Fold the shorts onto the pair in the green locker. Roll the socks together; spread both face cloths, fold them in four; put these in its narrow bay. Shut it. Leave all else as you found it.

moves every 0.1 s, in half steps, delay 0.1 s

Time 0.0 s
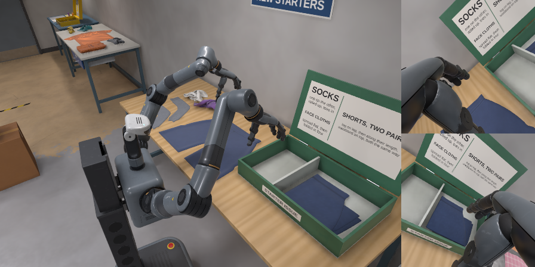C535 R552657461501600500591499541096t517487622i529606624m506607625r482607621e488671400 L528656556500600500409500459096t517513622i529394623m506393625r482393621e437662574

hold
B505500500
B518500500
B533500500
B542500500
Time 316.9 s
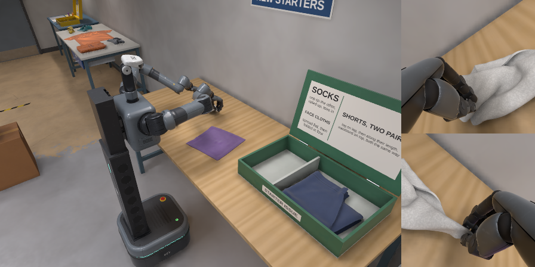C535 R515753694500600500584500555000t517543621i525558624m506558624r487553621e495689591 L482755733502600502429503430000t516457623i524447625m506447624r487449621e379670710

R492450512 L473472499496506493500t500506500i500495500m500496500r499494500
R492438515 L466464500495508491500i500497500m500497500r500496500
R492434515 L463462500495510491500t500510500i501492500m500492500r499491500
R492434515 L463464500495510491500t500504500i500497500m500497500r500497500
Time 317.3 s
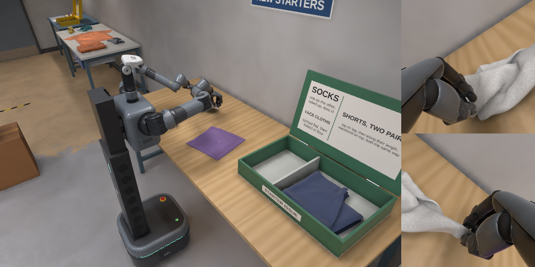C535 R514743697500600500584500555000t517543621i525558624m506558624r487553621e493684592 L476748733508600499426506433002t516462623i524443625m506444624r487444621e367669708

R493432514e486466512 L465464498494510490500t500507500i501493500m500493500r499493500
R495432510e488464508 L463462497494510490500t501503500i500497500m500497500r500497500
R495432507502498499500e493470501 L461464497494512487500t501508501i501493500m500492500r499492500
R495432504503496497500e496472501 L459464498494514484500t501503501i500498500m500497500r500497500
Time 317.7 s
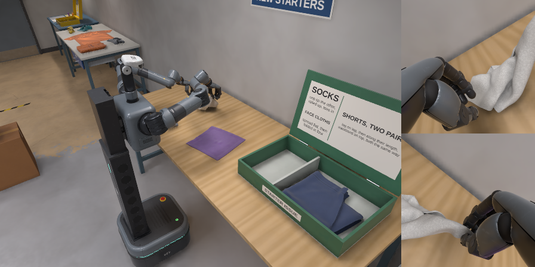C535 R512728700500600500584500555000t517543621i525558624m506558624r487553621e491677594 L469740732516599495421509439016t516469623i525437625m506438624r486438621e354669704

R494430505503496497500e493468498 L459466498493516482500t500507500i501494500m500493500r499493500
R493432504502496496500 L459466498492518481500t500502500i500498500m500498500r500498500
R494432502502494496500 L457466499493518480500t500506500i501493500m500493500r499493500
R493432501503494497500 L458468496493518480500t500502500i500498500m500498500r500498500
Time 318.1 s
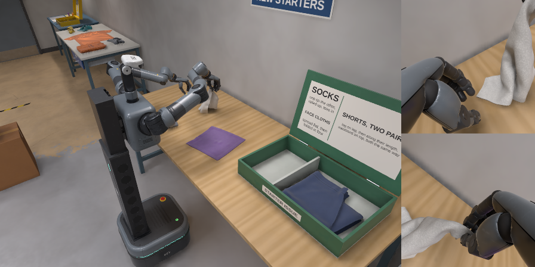C535 R511714701503600502582497557000t517543621i525558624m506558624r487553621e490671594 L460733732528595487416518448027t517475624i525432625m506432624r485432621e341671698

R493432501503496497500 L459470495493518480500t500507500i501494500m500494500r499494500
R492432499503496495500i498477490 L464468494493518480500t500502500i500499500m500499500r500499500
R493432498503494495500e492468494 L465470493492520481500t500506500i501494500m500494500r499494500
R493432495503494497500e492466491 L467470489492520481500t500502500i500498500m500498500r500498500
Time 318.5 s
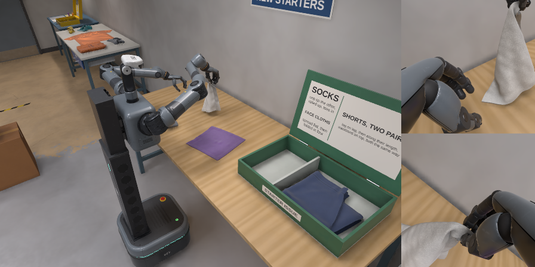C535 R509699701506600504579493560000t517543621i525558624m506558624r487553621e488665593 L452726731541589479414529458037t517480624i526427625m506427624r485427621e332675692

R492434494503494497500m500488494r500499500 L471472485490522482500t500506500i501494500m500494500r499494500
R492434488503494495500t506533481 L474474485487522482500t500502500i500499500m500499500r500499500
R491434484505494493500 L476474487485524482500t500505500i500495500m500495500r500495500e493540498
R490438479505494496500i498477489 L476476487486524483500t500502500i500498500m500498500r500498500
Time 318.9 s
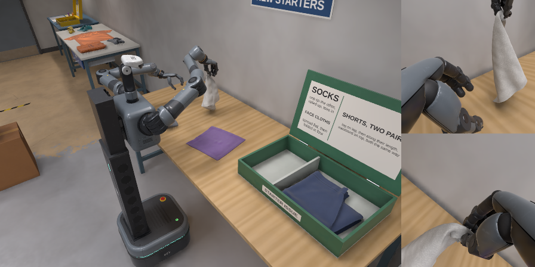C535 R508685699509599507576489563000t517543621i525558624m506558624r487552621e488659590 L446719728549580466414539468046t517484624i526422625m506422625r485422621e328683690

R489436475505492496500m500487494 L477476488486524483500t500505500i500495500m500496500r500495500
R492440472505494496500 L480478488486522483500t500502500i500498500m500498500r500498500
R493454477503496497500 L485484492490516488500t500503500i500497500m500497500r500497500
R496470485502496499500 L490490495494510492500
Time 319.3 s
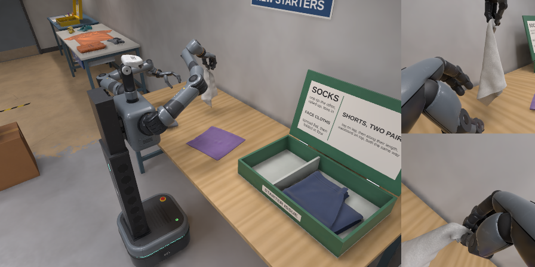C535 R506672694512599511573484566000t517543621i525558624m506558624r487552621e489655584 L442714725552570450415548478054t517488624i527418625m506418624r484418621e329688690

R498482491i498476489 L495494497496508495500
R498490494 L496498498497504497500
L499500498499502498500
hold
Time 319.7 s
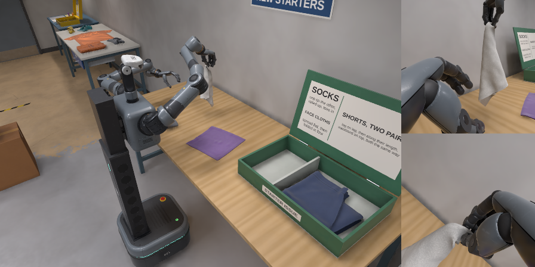C535 R505669692512599512572483567000t517543621i525558625m506558624r487552621e489654583 L441713724552567446416550481057t517490624i527417625m506417624r484416621e329689691

R500500500502500499500
hold
hold
hold
